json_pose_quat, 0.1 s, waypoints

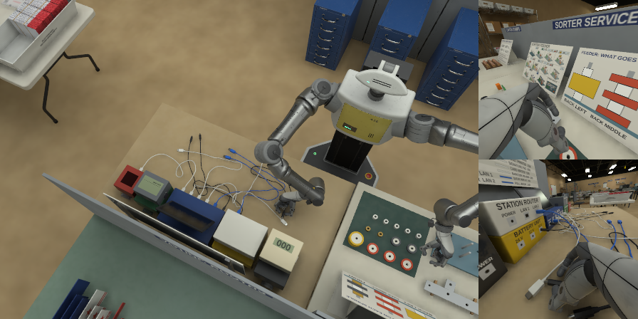R 584 -172 4, 64 4 -77, 5 -100 0, 9, tips 17 33 122, 18 69 124, 7 47 80, -11 43 72. L 559 459 223, 46 -27 -85, -50 -87 0, 12, tips 16 -31 122, 18 -71 123, 7 -47 80, -11 -43 71. Base. Camera 1136 -30 1838, -36 -24 -90, -46 89 -5
{"right": {"position": [0.584, -0.172, 0.004], "rotation": [0.010, -0.939, -0.023, -0.342], "gripper": 0.009, "thumb": [0.017, 0.033, 0.122], "index": [0.018, 0.069, 0.124], "middle": [0.007, 0.047, 0.080], "ring": [-0.011, 0.043, 0.072]}, "left": {"position": [0.559, 0.459, 0.223], "rotation": [0.072, 0.928, -0.247, 0.269], "gripper": 0.012, "thumb": [0.016, -0.031, 0.122], "index": [0.018, -0.071, 0.123], "middle": [0.007, -0.047, 0.080], "ring": [-0.011, -0.043, 0.071]}, "base": [0.000, 0.000, 0.000]}

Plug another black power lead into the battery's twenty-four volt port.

{"right": {"position": [0.584, -0.172, 0.002], "gripper": 0.003, "thumb": [0.018, 0.037, 0.122], "index": [0.018, 0.064, 0.124], "middle": [0.006, 0.047, 0.080], "ring": [-0.010, 0.043, 0.071]}, "left": {"position": [0.559, 0.460, 0.222], "thumb": [0.017, -0.031, 0.122]}}
